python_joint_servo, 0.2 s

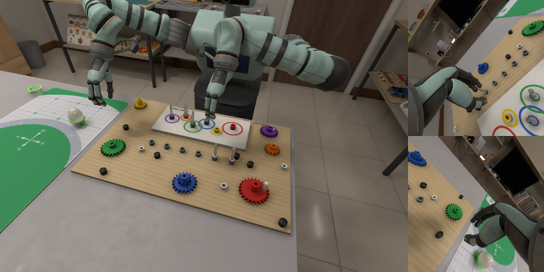R joints 143 89 -103 109 -117 75 -148, 635 -272 126, 0 0 -100, 100 -1 0, 27, tips 12 19 104, 20 59 105, 6 59 106. L joints 118 51 -58 108 110 -125 121, 596 45 129, -1 0 -100, -100 0 1, 22, tips 13 -22 104, 20 -57 105, 5 -56 105. Torso joints 37. Base. Camera 1075 151 482, -71 -19 -67, -29 96 3
right.servo_j([2.500, 1.560, -1.801, 1.903, -2.040, 1.312, -2.583])
right.gripper.move(0.027)
right.move_thumb(0.012, 0.019, 0.104)
right.move_index(0.020, 0.059, 0.105)
right.move_middle(0.006, 0.059, 0.106)
left.servo_j([2.055, 0.882, -1.015, 1.881, 1.928, -2.175, 2.119])
left.gripper.move(0.022)
left.move_thumb(0.013, -0.022, 0.104)
left.move_index(0.020, -0.057, 0.105)
left.move_middle(0.005, -0.056, 0.105)
torso.move(0.037)
base.move(0.000, 0.000, 0.000)

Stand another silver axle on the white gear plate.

right.servo_j([2.503, 1.561, -1.800, 1.904, -2.039, 1.315, -2.585])
right.move_middle(0.006, 0.059, 0.105)
left.servo_j([1.936, 0.872, -0.937, 1.786, 1.784, -2.125, 1.946])
